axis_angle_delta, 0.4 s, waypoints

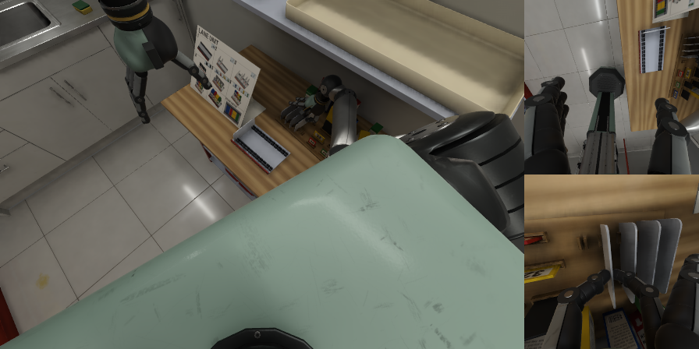R 539 -545 67, 25 5 -97, 95 15 26, 0, tips 0 -10 145, 23 101 131, 0 7 147, -23 99 132. L 484 -39 503, 0 0 -100, 0 -100 0, 126, tips 0 76 145, 23 -74 147, 0 -74 147, -23 -74 147. Base. Head -31 66. Camera 106 -33 821, 35 -21 -91, -52 -86 0

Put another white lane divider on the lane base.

right position: -0.2 0.7 2.0; thumb: 0.0 1.0 -0.5; index: 0.0 -1.1 0.8; middle: 0.0 -1.6 -0.8; ring: 0.0 -0.8 0.7
left position: 0.0 0.0 0.0; rotation: -0.73 -0.68 -0.01 0.1
base: 0.0 0.0 0.0
